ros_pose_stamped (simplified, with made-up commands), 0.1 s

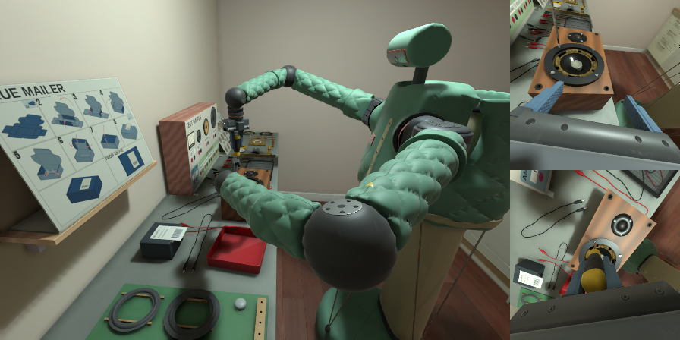R 725 -82 1109, 0 0 -100, -73 -68 0, 29. L 639 103 984, -18 -83 -53, -98 21 0, 110. Base. Camera 495 952 1443, 13 -91 -40, -99 -14 1
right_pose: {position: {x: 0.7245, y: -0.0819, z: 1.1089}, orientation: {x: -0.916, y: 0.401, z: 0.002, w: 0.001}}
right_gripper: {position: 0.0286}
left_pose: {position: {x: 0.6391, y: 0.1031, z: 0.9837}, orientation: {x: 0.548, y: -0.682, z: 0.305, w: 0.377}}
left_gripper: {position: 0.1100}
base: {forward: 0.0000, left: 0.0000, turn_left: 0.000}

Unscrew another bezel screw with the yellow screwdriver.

right_pose: {position: {x: 0.7241, y: -0.0822, z: 1.1095}, orientation: {x: -0.797, y: 0.604, z: -0.002, w: 0.001}}
right_gripper: {position: 0.0190}
left_pose: {position: {x: 0.6390, y: 0.1032, z: 0.9839}, orientation: {x: 0.548, y: -0.682, z: 0.305, w: 0.377}}
